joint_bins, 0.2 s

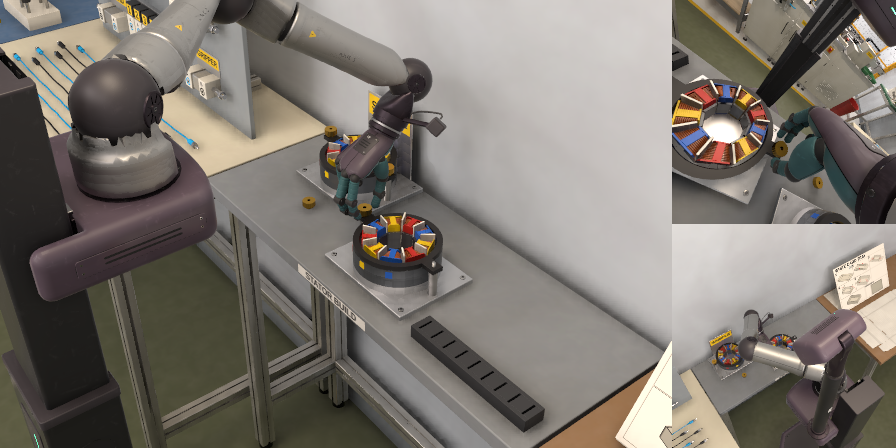R joints -37 86 -57 73 57 93 153, 490 39 937, 0 0 -100, -100 -2 0, 32, tips 15 23 124, 24 70 125, 6 71 125, -10 39 64, -21 39 59. Torso joints 881. Base. Camera -268 -969 1806, 46 67 -58, 81 -58 -2

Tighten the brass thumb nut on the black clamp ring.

105 128 121 141 106 104 73 86 128 128 128 128 128 128 128 128 128 128 128 129 128 128 128 128 128 128 128
